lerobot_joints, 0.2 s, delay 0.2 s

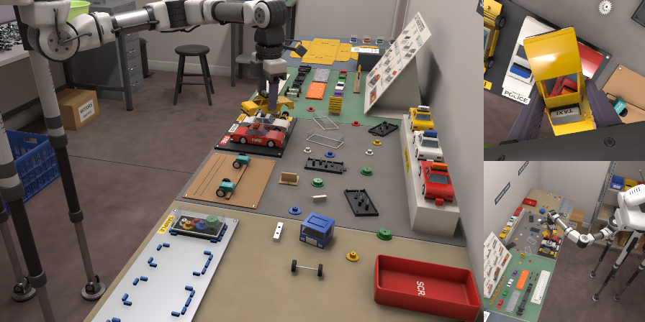R joints -39 95 84 88 85 96 105, 797 -52 924, 0 1 -100, 42 -91 -1, 49. Torso joints 592. Base. Camera 745 -1128 1322, -1 88 -47, 100 2 1
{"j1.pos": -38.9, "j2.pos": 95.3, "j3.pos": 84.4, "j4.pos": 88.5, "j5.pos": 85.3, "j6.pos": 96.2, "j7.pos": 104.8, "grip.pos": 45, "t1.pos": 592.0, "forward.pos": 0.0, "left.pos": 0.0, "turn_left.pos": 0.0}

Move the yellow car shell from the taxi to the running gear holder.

{"j1.pos": -31.9, "j2.pos": 95.7, "j3.pos": 85.8, "j4.pos": 88.4, "j5.pos": 84.8, "j6.pos": 94.9, "j7.pos": 79.4, "grip.pos": 36, "t1.pos": 592.1, "forward.pos": 0.0, "left.pos": 0.0, "turn_left.pos": 0.0}
